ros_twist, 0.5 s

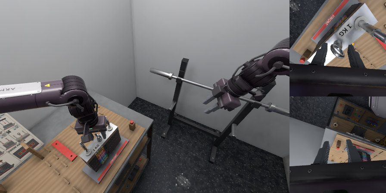R 469 -297 357, 21 32 -92, -97 19 -15, 37. L 433 184 230, 0 0 -100, -7 100 0, 45. Base. Camera 138 -7 760, 71 -5 -70, -7 -100 0

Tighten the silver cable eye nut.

right_twist: {linear: {x: 0.000, y: 0.000, z: 0.000}, angular: {x: 0.00, y: 0.00, z: 0.00}}
right_gripper: {position: 0.037}
left_twist: {linear: {x: 0.000, y: 0.000, z: -0.001}, angular: {x: 0.00, y: 0.00, z: -0.01}}
left_gripper: {position: 0.000}
cmd_vel: {linear: {x: 0.000, y: 0.000}, angular: {z: 0.000}}
